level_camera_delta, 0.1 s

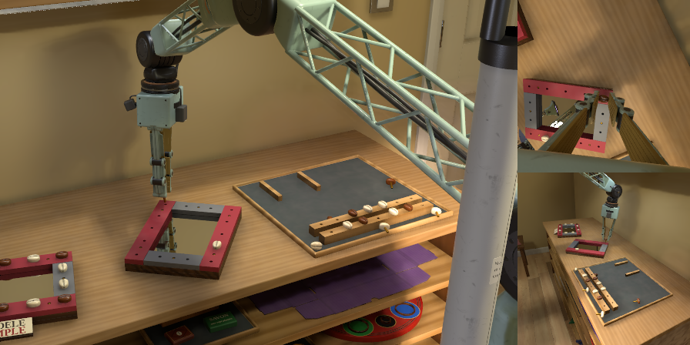R -230 817 1631, -2 99 -10, 18 10 98, 25. Camera 1681, 0 43 90, 100 -1 0

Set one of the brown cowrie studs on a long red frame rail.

R501508500500500500497
